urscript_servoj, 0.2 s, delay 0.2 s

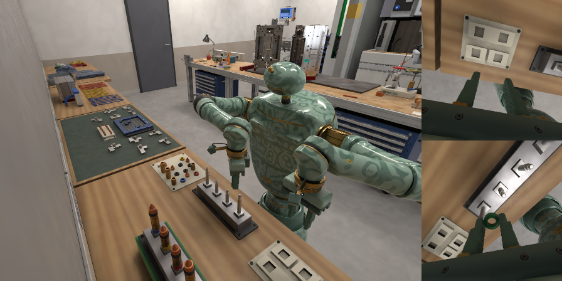R joints 119 -3 -93 81 144 -108 153, 442 88 177, 0 -1 -100, -57 -82 1, 25. L joints 126 69 -94 114 154 -130 94, 424 339 209, 0 -1 -100, 1 -100 1, 40. Torso joints 263. Base. Camera 865 565 700, -49 -73 -48, -82 57 -2
servoj([2.0826, -0.0593, -1.6267, 1.4124, 2.5064, -1.8929, 2.6697]) # right
rq_move(198) # right
servoj([2.1978, 1.2113, -1.6468, 1.9968, 2.6806, -2.2683, 1.6425]) # left
rq_move(162) # left
set_torso([0.263])
set_base([0.000, 0.000, 0.0000])

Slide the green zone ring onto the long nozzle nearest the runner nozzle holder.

servoj([2.0750, -0.1616, -1.6161, 1.2914, 2.5017, -1.9010, 2.6587]) # right
rq_move(255) # right
servoj([2.1958, 1.2116, -1.6461, 1.9966, 2.6790, -2.2660, 1.6406]) # left
